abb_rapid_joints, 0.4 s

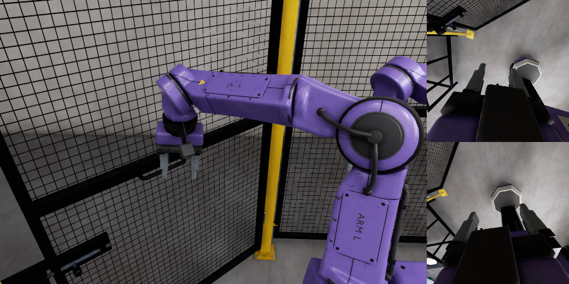R joints 140 1 72 74 105 112 -151, 417 75 1144, 0 0 -100, 0 -100 0, 94. L joints 164 -12 -60 98 49 -90 -28, 361 521 1156, 10 11 -99, 11 -99 -9, 54. Torso joints 685. Camera -184 400 1569, 85 7 -52, 6 -100 -2
T_ROB_R: MoveAbsJ [140.1,0.6,72.2,73.5,105.4,112.5,-151.2], vmax, fine, tool0;
T_ROB_R: g_MoveTo 94.0;
T_ROB_L: MoveAbsJ [163.5,-11.8,-59.5,98.5,48.8,-89.7,-28.3], vmax, fine, tool0;
T_ROB_L: g_MoveTo 54.0;
Set_torso [685.0];

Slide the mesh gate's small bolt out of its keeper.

T_ROB_R: MoveAbsJ [140.2,0.5,72.1,73.4,105.4,112.5,-151.3], vmax, fine, tool0;
T_ROB_L: MoveAbsJ [158.3,-3.8,-62.6,106.4,45.4,-60.6,-44.1], vmax, fine, tool0;
